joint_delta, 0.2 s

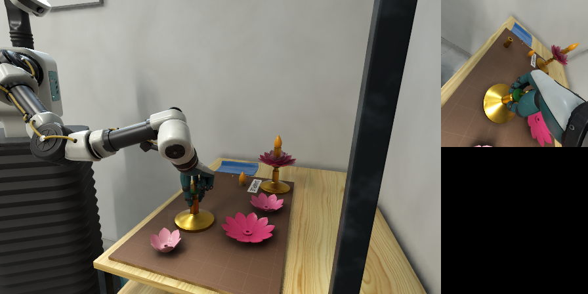R joints 38 41 66 65 -90 -60, 523 -465 81, 0 -1 -100, 66 75 -1, 18, tips 15 30 124, 24 62 126, 6 64 125, -10 40 60, -21 40 54. Torso joints 387. Base. Camera 413 -1097 407, 27 93 -26, 96 -28 1

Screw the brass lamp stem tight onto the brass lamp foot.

R387526650447622777485t501510498i499494498m500496498r500501497l500500499 B500500500
